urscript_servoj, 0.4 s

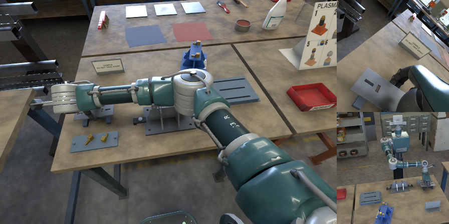R joints 76 -4 -91 81 38 -86 88, 543 211 47, 1 0 -100, 100 -1 1, 50, tips 15 14 124, 24 79 125, 6 79 125, -9 40 59, -20 38 54. Torso joints 723. Base. Head -10 54. Camera 127 -12 555, 58 -10 -81, -17 -99 0
servoj([1.3178, -0.0755, -1.5870, 1.4066, 0.6594, -1.4971, 1.5331])
rq_move(121)
set_thumb([0.015, 0.014, 0.124])
set_index([0.024, 0.079, 0.125])
set_middle([0.006, 0.079, 0.125])
set_ring([-0.009, 0.040, 0.059])
set_little([-0.020, 0.038, 0.054])
set_torso([0.723])
set_base([0.000, 0.000, 0.0000])
set_head([-0.1698, 0.9403])

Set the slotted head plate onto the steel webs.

servoj([1.3294, -0.0288, -1.5711, 1.4741, 0.6693, -1.5240, 1.5336])
rq_move(160)
set_thumb([0.017, 0.041, 0.119])
set_index([0.023, 0.066, 0.123])
set_middle([0.006, 0.067, 0.122])
set_ring([-0.009, 0.040, 0.058])
set_head([-0.1684, 0.9401])
